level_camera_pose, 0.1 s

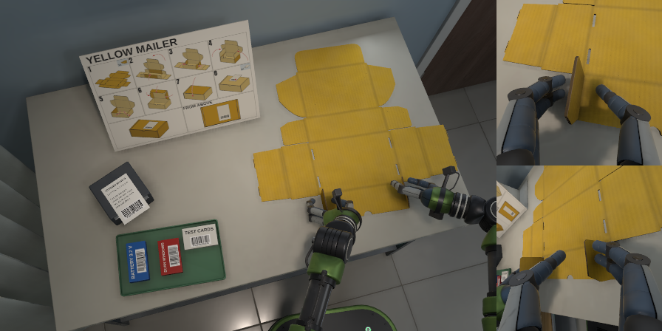R 420 1261 394, -48 69 53, 86 50 12, 41, tips 0 -29 146, 12 28 147, -12 31 147. L 218 1317 358, -24 79 57, 96 11 25, 45, tips 0 34 147, 12 -28 147, -12 -28 147. Base. Camera 2144, 1 94 33, 100 -1 0
R605815349452569553586550512041t500500500i500500500m500500500 L555829339476579557596511525045t500500500i500500500m500500500 B500500500

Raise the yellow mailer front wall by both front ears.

R611815350470573561595527514040t500499500m500498500 L555825340483575564598505520046t500499499
